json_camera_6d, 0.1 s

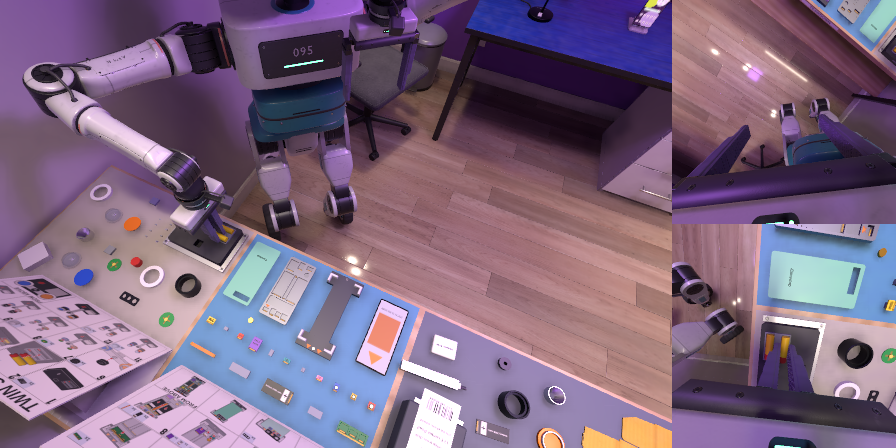R -313 27 875, -2 50 87, -45 77 -45, 13. L 92 -325 794, -2 49 87, -96 24 -16, 128. Base. Camera 826, 2 -49 -87
{"right": {"position": [-0.313, 0.027, 0.875], "rotation": [0.895, 0.398, -0.204, -0.446, 0.772, -0.453], "gripper": 0.013}, "left": {"position": [0.092, -0.325, 0.794], "rotation": [0.287, 0.835, -0.469, -0.958, 0.241, -0.157], "gripper": 0.128}, "base": [0.000, 0.000, 0.000]}

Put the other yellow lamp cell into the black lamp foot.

{"right": {"position": [-0.314, 0.028, 0.878], "rotation": [0.894, 0.398, -0.205, -0.447, 0.771, -0.454], "gripper": 0.009}, "left": {"position": [0.092, -0.325, 0.794], "rotation": [0.287, 0.835, -0.469, -0.958, 0.241, -0.157], "gripper": 0.128}, "base": [0.000, 0.000, 0.000]}
